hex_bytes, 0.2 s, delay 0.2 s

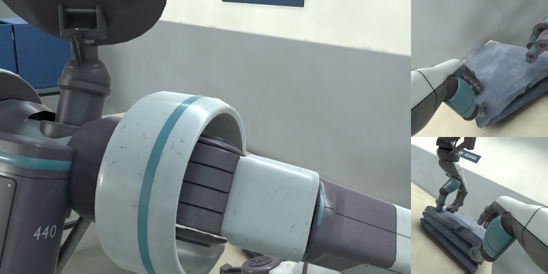R 230 631 974, 34 70 63, 33 -71 62, 62, tips 21 17 153, 30 99 154, 6 99 155. L 171 638 1141, 12 99 7, -85 14 -51, 36, tips 22 -30 153, 30 -87 155, 6 -86 154. Base. Camera 733, 1 32 95, 100 -3 0

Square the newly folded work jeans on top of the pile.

81582E7998317FC7FE7A0800800800800800800800800800800800800800800800B28800800800800800800800800800800800800
